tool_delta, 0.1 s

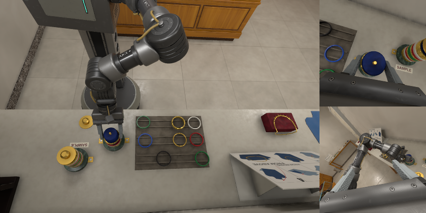R -288 251 477, 87 42 -26, -44 39 -81, 110. L -137 686 203, 5 83 -56, -100 0 -10, 65. Base. Camera 765, 8 89 45, 100 -9 0

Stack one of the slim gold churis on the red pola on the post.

R500500500 L489501516500500500497 B500500500
